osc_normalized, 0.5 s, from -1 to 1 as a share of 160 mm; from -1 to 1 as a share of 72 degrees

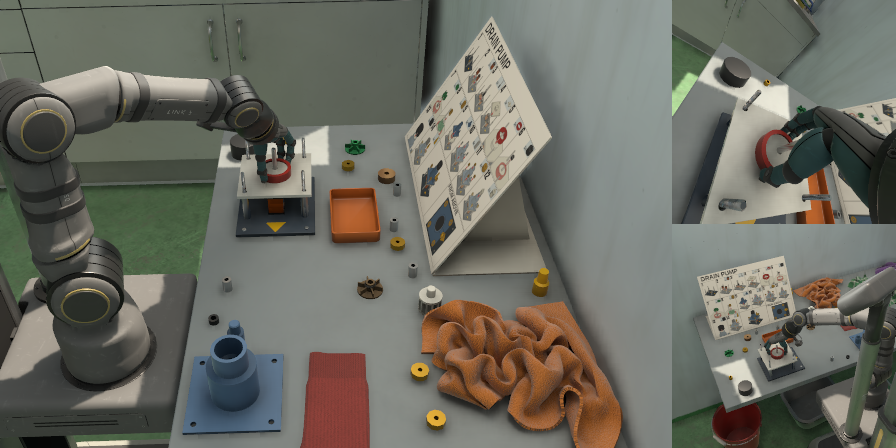R 319 301 81, -1 -1 -100, 49 87 -1, 52, tips 12 7 105, 18 72 105, 3 72 105. Base. Camera 410 -754 809, 1 77 -63, 100 -3 -1

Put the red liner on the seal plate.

[-0.021, -0.061, 0.279, -0.001, 0.003, 0.003, -0.53, 0.000, -0.031, 0.000, 0.001, 0.026, 0.000, 0.000, 0.022, 0.001, 0.000, 0.000, 0.000]
